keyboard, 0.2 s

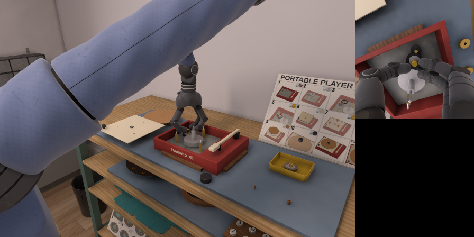R 33 449 934, -1 100 0, 91 1 40, 15, tips 0 -20 159, 15 18 161, -15 17 160. Base. Camera 506, -1 39 92, 100 3 0

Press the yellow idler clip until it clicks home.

> r6 x1
